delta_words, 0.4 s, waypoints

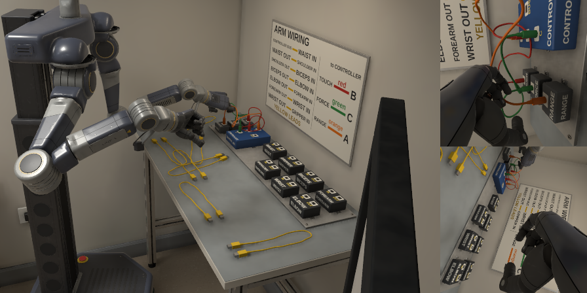R -24 584 1264, 85 53 3, -3 0 100, 23, tips 16 20 106, 16 74 107, 7 43 74, -10 40 66, -22 39 60. L 36 736 1892, 17 66 74, -98 7 17, 24, tips 16 -20 106, 17 -74 107, 6 -43 74, -10 -40 66, -21 -40 58. Base. Camera 1637, 1 43 90, 100 -3 0

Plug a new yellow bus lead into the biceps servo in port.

R right 0 open 1t500500500i500500500m500500499r500500500l500500500 L left 75 up 82 near 26 tipnear 17 cw 19 tipleft 9 open 1t500500500i500500500m500500500r499500501l500500502 B500500500
